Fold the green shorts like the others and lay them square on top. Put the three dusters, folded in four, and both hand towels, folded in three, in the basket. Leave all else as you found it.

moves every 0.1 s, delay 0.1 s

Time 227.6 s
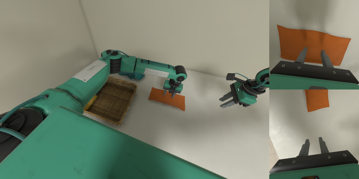C552 R619616315487599505537500593032e660557226 L563648352499600500594500465047e473575353 E522552

L499511499
L498508500
L498506500
hold
L499502500500500500497
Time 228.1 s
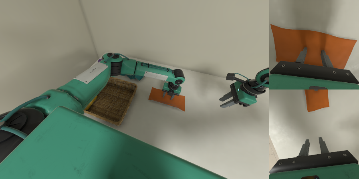C552 R619616315487599505537500593032e660557226 L563654352500600500593500465047e473578352 E522552

hold
hold
hold
hold
L498502500500500500490
L498502500500500500490
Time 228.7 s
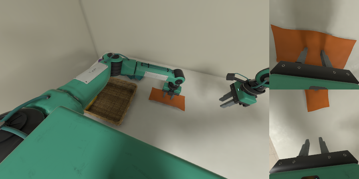C552 R619616315487599505537500593032e660557226 L563654352500600500593500464035e473578352 E522552

L498502500500500500503
hold
L499502499500500500490
L499502499500500500490
hold
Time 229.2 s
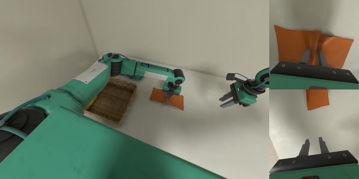C552 R619616315487599505537500593032e660557226 L563654352500600500593500464027e473578352 E522552

hold
L498502500500500500490
L498502500500500500490
L498502499500500500503
hold
L499502500500500500490
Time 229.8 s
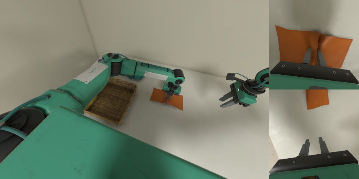C552 R619616315487599505537500593032e660557226 L563654352500600500594500465020e473578352 E522552

L499502500500500500490
hold
hold
L498502499500500500494
L498502499500500500494
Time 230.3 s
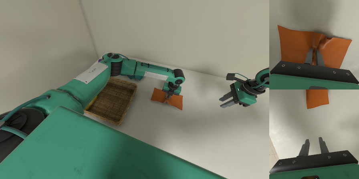C552 R619616315487599505537500593032e660557226 L563654352500600500594500465011e473578352 E522552

hold
hold
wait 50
L499494499e502495500
L499485499e500489502
L499475500
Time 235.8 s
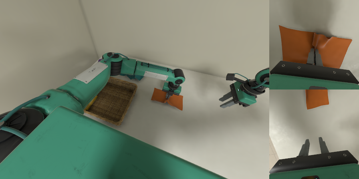C552 R619616315487599505537500593032e660557225 L563652352500600500594500465003e473578352 E522552

L498471499
L498468499
L497470499
L498471499
L498472499
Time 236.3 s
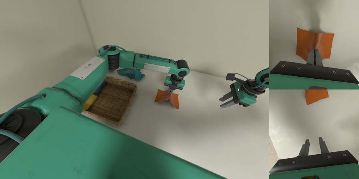C552 R619616315487599505537500593032e660557226 L563636352500600500594500465003e471569354 E522552

L497472499
L495473499e499484502
L492474498
L488475497
L485476497
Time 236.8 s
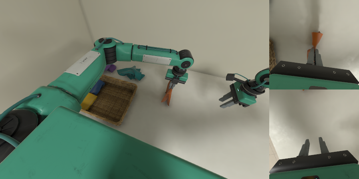C552 R619616315487599505537500593032e660557226 L560622351500600500593500464003e469561356 E522552

L483476497
L480476497
L478477496
L476478495
L474478496
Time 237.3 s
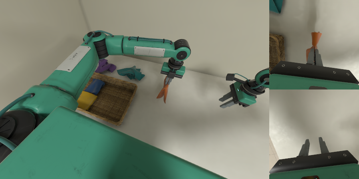C552 R619616315487599505537500593032e660557225 L550609350500600500593500464003e459555357 E522552

L475480496e479488501
Re500502501 L477484496
L481487496e484495501
Re499498504 L486490497
L491497498
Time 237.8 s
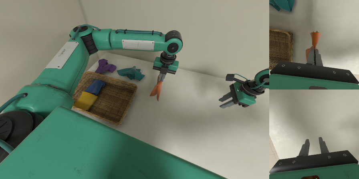C552 R619617315487599505537500593032e660558225 L539602348500600500593500464003e448551358 E522552

hold
hold
hold
hold
hold
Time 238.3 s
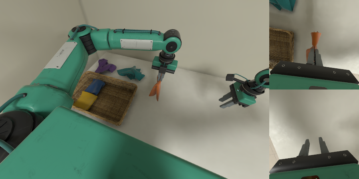C552 R619617315487599505537500593032e660558225 L538600348500600500593500464003e446551358 E522552

hold
hold
hold
hold
hold
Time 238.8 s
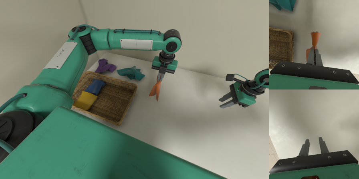C552 R619617315487599505537500593032e660558225 L538600348500600500593500464003e446551358 E522552

hold
hold
hold
hold
hold
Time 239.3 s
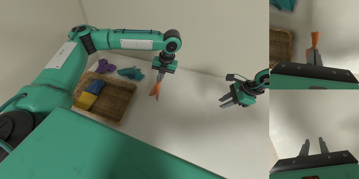C552 R619617315487599505537500593032e660558225 L538600348500600500593500464003e446551358 E522552

hold
hold
L491499500
L483498500500499501500
L475497500
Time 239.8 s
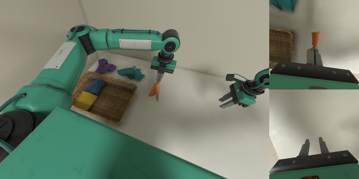C552 R619617315487599505537500593032e660558225 L535600348500600500594500465003e445551358 E522552

L471496500e475495498
L469496500500500501500e474495497
Re500498502 L469496500
L469497501500499501500
L469497501
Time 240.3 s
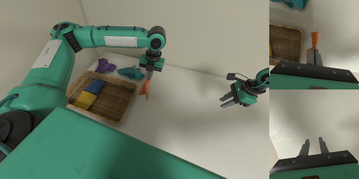C552 R619615315487599505537500593032e660557225 L520597348498600500594502465003e431548357 E522552

L469497501501499501500
L469497501
L469497501500500501500
L470497501500500501500
L470497502
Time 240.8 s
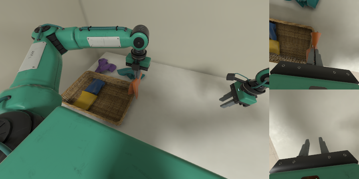C552 R619616315487599505537500593032e660557225 L504597349497600501594503466003e415548353 E522552

L470498502500499501500
L469499502500499502500
L469498502
L470498502500500501500e473497486
L470499502e474498485
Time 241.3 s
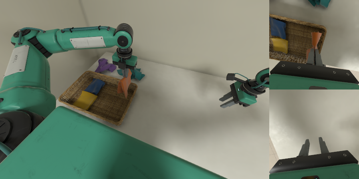C552 R619616315487599505537500593032e661557225 L487596351495600502594505468003e399549347 E522552

L471499502501500501500
L471499503
L470499504500499501500
L469499503500499502500
L469499503
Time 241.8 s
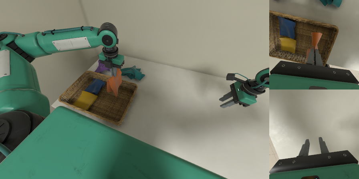C552 R620616315487599505537500593032e661557226 L471596353494600502595507468003e385550338 E522552

L469499504501500501500
L468500504
L468500504500500501500
L467499504
L467499505501499501500
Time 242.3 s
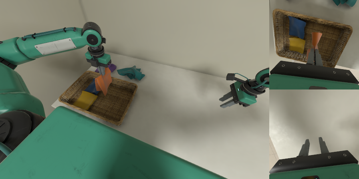C552 R620616315487599505537500593032e661557226 L453596355492600503594509468003e372552326 E522552

L468500505
L469500504501500501500
L469500504500500502500
L469500505
L470500505501500501500
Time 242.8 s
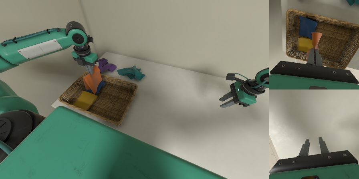C552 R620616315487599505537500593032e661557226 L436596358490599503595511469003e362553313 E522552

L471500505501500501500
L473501505501499501500
L474501505
L476501505501500502500
L478501504
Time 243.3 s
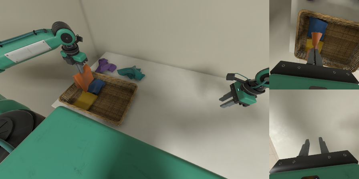C552 R620616315487599505537500593032e661557226 L420597361488599505595512470003e356554302 E522552

L479504504
L479509505501500501500
L480517505501501502500
L482524504
L486528503500501502500
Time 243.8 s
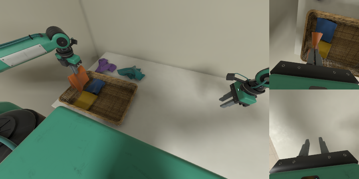C552 R620616315487599505537500593032e661557226 L409603365486599506594515469003e353554295 E522552

L489530502501501502500
L493530501501501503500
L498528499502502504500
L505526496503502505500
L512523494503501507500
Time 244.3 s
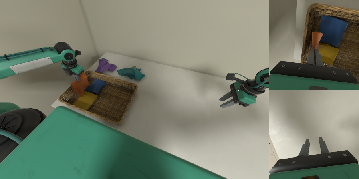C552 R620616315487599505537500593032e661557226 L405620366480598508592521467003e353555294 E522552

L517521492503500508500
L519520491504500508500
L520519490504500508500e512505526
L521518490503500508500e514505529
L521518490503500507500e517506530
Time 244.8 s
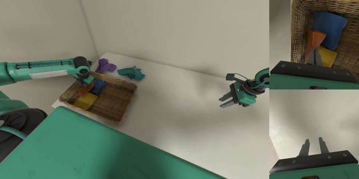C552 R620616315487599505537500593032e661557226 L415633362465593514587537469003e357558305 E522552

L521518490503500507500
L520515491502500506500
L518514492502500505500
L513511493502500504500
L509507495501500502500
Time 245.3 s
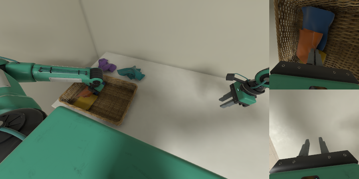C552 R620616315487599505537500593032e661557226 L425642357455587518582549471003e367561319 E522552

L505503497500500501500
hold
hold
hold
hold
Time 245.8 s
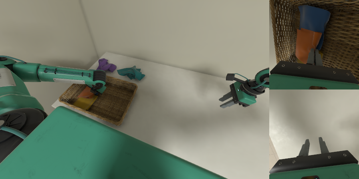C552 R620616315487599505537500593032e661557226 L427643357453587518582550471003e370563323 E522552

L500499499
hold
L501499499
hold
L500499499
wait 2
L501499499500500500517
L503499498500500500523
L510498495
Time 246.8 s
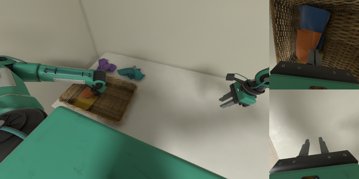C552 R620616315487599505537500593032e661557226 L427643357453587518582550471009e370563323 E522552

L516496492500500500503
L517493492
L516491493501498499500
L513487495501495496500
L510483497500493492504
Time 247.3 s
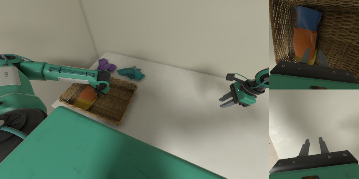C552 R620616315487599505537500593032e661557226 L435641354454587518582550472029e374564327 E522552

L508481499500491490500
L508479500501489489500
L509478501501488489500
L509479501501487489504
L509481501501488491500
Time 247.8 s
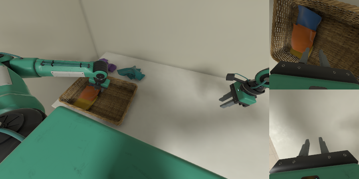C552 R620616315487599505537500593032e661557226 L441630353468594512594534489033e370561324 E522552

L510483501501489493500
L512484503500489493500
L513484505500489494503
L513484507501489495500e506494508
L514485508501489495500
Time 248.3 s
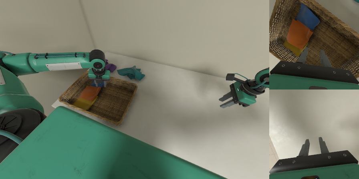C552 R620616315487599505537500593032e661557226 L447621355480598508598519511040e370559323 E522552

L515485509500489495500
L516486510500488495503
L515488510500489495500
L513489509500490496500
L510491507500492498500
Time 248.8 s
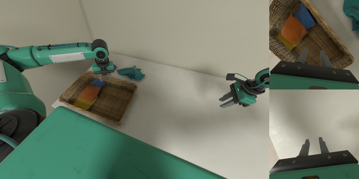C552 R620616315487599505537500593032e661557226 L455613361488599505594510532043e374557328 E522552

L508494505500495499500
L504497502
hold
hold
hold
hold
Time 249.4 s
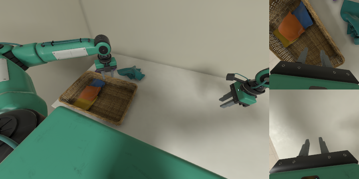C552 R620616315487599505537500593032e661557226 L459611363490599503592508539043e377556331 E522552

L501499509501496499500
L503499520501492498497
L504500529501489497500
L504501535502487497500
L505501536502486497500e512498511
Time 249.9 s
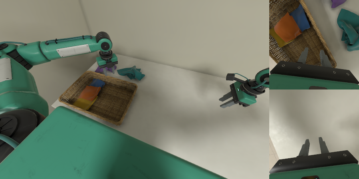C552 R620616315487599505537500593032e661557226 L460611374493600503586505551040e379557333 E522552

L505501535502487497497
L505500534502487498500
L504501533502487498500
L504502533501488498500
L504502532501489498497
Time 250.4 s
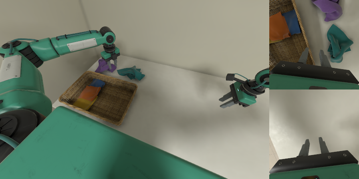C552 R620616315487599505537500593032e661557226 L462612393496600504570500571037e386557339 E522552

L505503531501489498500
L505504530501489498500
L504508530500489499500
L503512529500489499500e524503514
L504517528499490499500
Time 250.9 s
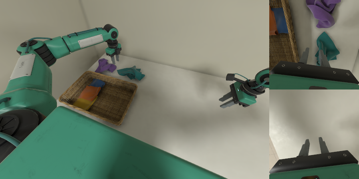C552 R620616315487599505537500593032e661557225 L465616411499600503553498585034e396559345 E522552

L504520527499491499500
L503521524499492499500
L502520521500493499497
L502516516500495500497
L502512511500496500500
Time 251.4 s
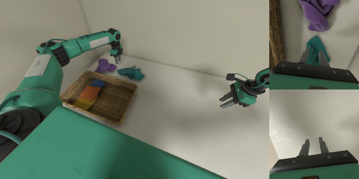C552 R619616315487599505537500593032e661557225 L467627424500600500539500592031e409563351 E522552

L501505505
hold
hold
hold
hold
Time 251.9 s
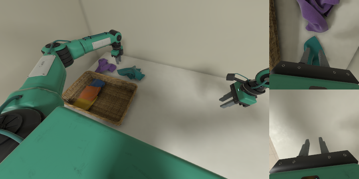C552 R619616315487599505537500593032e661557225 L467630427500600500537500593031e412565352 E522552

L499506499
L499514499500500500503
L499522499
L498525499
L498524499e507510501
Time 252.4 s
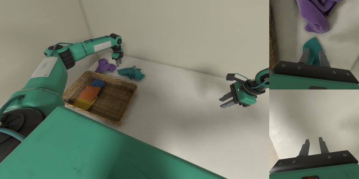C552 R619616315487599505537500593032e661557225 L467637427500600500537500593034e413568352 E522552

L499521499e508506502
L499516499e507508501
L500512499e506509500
L499506499e505504501
L499501499
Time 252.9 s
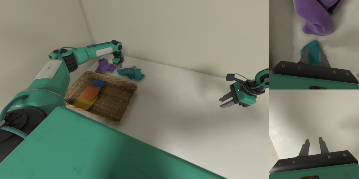C552 R619616315487599505537500593032e661557225 L466647427500600500537500593034e415573352 E522552

hold
hold
L500501499
L500505499
L500508499
L499510499
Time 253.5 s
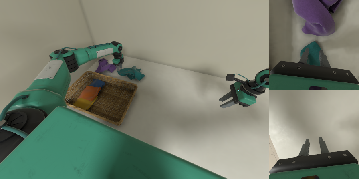C552 R619616315487599505537500593032e661557225 L466649427500600500537500593034e415573352 E522552

L499510499
L500509499
L500506499
L500504499
hold
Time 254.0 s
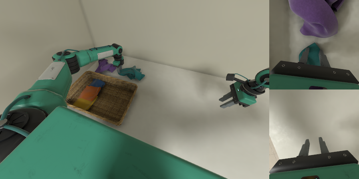C552 R619616315487599505537500593032e661557225 L466654427500600500537500593034e416576352 E522552

hold
hold
L500502498500500500490
L500502498500500500490
hold
L500502499500500500503
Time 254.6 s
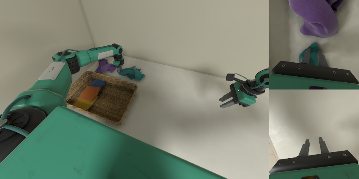C552 R619616315487599505537500593032e661557226 L466653427500600500537500593024e416576352 E522552

L500502499500500500494
L499502499500500500490
hold
L499502498500500500503
L499502498500500500494
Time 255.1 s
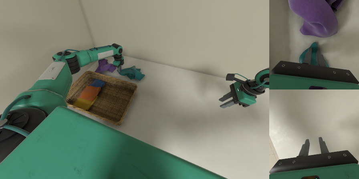C552 R619616315487599505537500593032e661557226 L466653427500600500537500593017e416576352 E522552

hold
hold
hold
L499502499500500500494
L499502499500500500494
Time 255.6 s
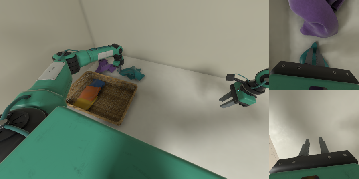C552 R619616315487599505537500593032e661557226 L466653427500600500537500593003e416576352 E522552

hold
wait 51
L501494498
L503484497
L505473497
L506466497500500500495
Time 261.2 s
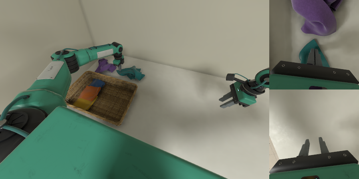C552 R619616315487599505537500593032e661557225 L467649426500600500537500593001e416574351 E522552

L507464496e501484503
L509465496e502483503
L507474496
L502488497
L500497499
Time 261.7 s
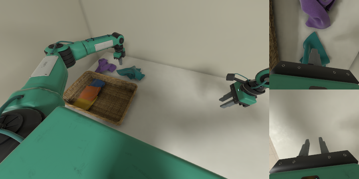C552 R619616315487599505537500593032e661557225 L471633425500600500537500593000e414566352 E522552

hold
L499499499500500500518
L498503498
L496510498500500500540
L495517498500500500530
